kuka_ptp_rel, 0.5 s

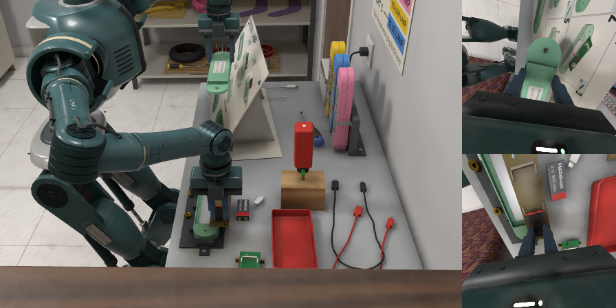R joints 101 73 -120 119 -97 71 -44, 370 -327 841, 1 0 -100, 100 0 1, 17. L joints 101 41 -83 122 105 -97 -8, 352 127 1020, 0 0 -100, 100 0 0, 52. Torso joints 361. Base. Camera 468 -1212 1638, -6 81 -58, 100 5 -3

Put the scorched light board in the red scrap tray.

R: PTP_REL {A1 -1.29, A2 -8.90, A3 0.83, A4 -26.65, A5 10.74, A6 -1.76, A7 -19.88}
R: GRIP(0.0)
L: PTP_REL {A1 0.07, A2 0.01, A3 0.05, A4 0.01, A5 0.09, A6 -0.05, A7 0.02}
L: GRIP(41.9)
